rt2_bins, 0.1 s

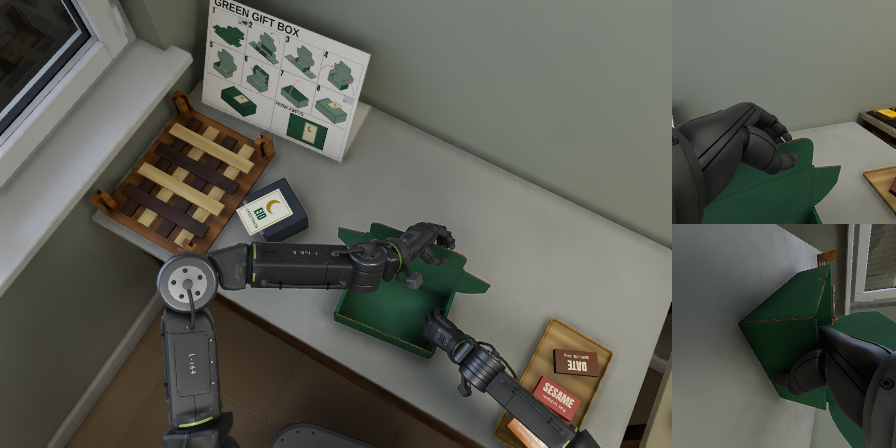R 493 -122 23, 56 -8 -82, 10 99 -3, 4, tips 9 31 104, 17 47 104, 3 48 104, -10 48 102, -23 47 92. L 566 -71 282, 10 -67 -73, -97 8 -21, 16, tips 12 -25 104, 17 -54 105, 3 -53 105, -11 -54 102, -23 -56 92. Base. Camera 154 18 1316, 36 12 -93, 31 -95 0

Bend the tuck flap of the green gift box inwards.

0 128 128 128 128 128 128 254 128 128 128 128 128 128 128 128 128 128 128 128 128 128 128 128 128 128 128 128 128 224 128 127 128 128 128 128 128 129 128 128 129 128 128 130 128 128 128 128
